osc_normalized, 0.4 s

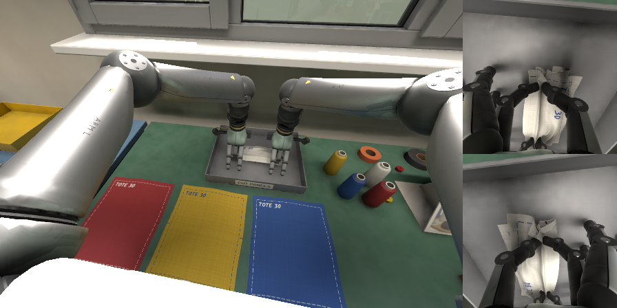R 627 -100 822, 0 0 -100, -100 0 0, 0, tips 0 -7 144, 23 78 145, 0 11 145, -23 78 145. L 623 72 821, 0 0 -100, 100 0 0, 0, tips 0 11 144, 23 -78 145, 0 -7 145, -23 -78 145. Base. Camera 132 13 1373, 65 11 -75, 16 -99 0

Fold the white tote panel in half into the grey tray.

[0.006, -0.004, 0.132, 0.007, -0.021, 0.001, 1.00, 0.000, 0.000, 0.000, 0.000, 0.000, 0.000, 0.000, 0.000, 0.000, 0.000, 0.000, 0.000, 0.014, -0.004, 0.127, 0.003, -0.022, -0.001, 1.00, 0.000, 0.000, 0.000, 0.000, 0.000, 0.000, 0.000, 0.000, 0.000, 0.000, 0.000, 0.000, 0.000, 0.000, 0.000]
